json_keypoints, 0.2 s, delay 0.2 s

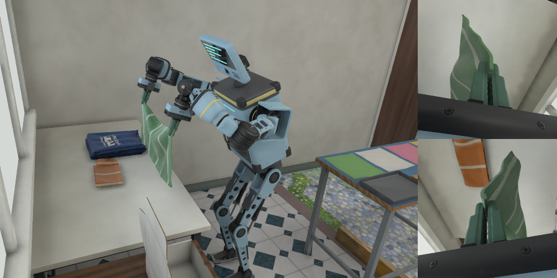R 551 -186 1204, 34 6 -94, -94 1 -34, 4. L 544 241 1199, 35 1 -94, 94 2 35, 3. Base. Camera 986 1505 1769, -40 -82 -40, -91 42 6
{"right": {"points": [509.9, -193.3, 1316.5, 562.2, -185.7, 1208.0, 539.4, -185.4, 1199.8]}, "left": {"points": [502.8, 240.3, 1311.4, 555.2, 241.1, 1202.8, 533.7, 240.7, 1194.9]}, "base": [0.0, 0.0, 0.000]}

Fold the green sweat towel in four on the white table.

{"right": {"points": [509.8, -193.3, 1316.6, 560.1, -185.7, 1207.5, 541.3, -185.5, 1200.7]}, "left": {"points": [502.7, 240.4, 1311.2, 553.7, 241.2, 1202.1, 534.8, 240.9, 1195.1]}, "base": [0.0, -0.1, 0.000]}
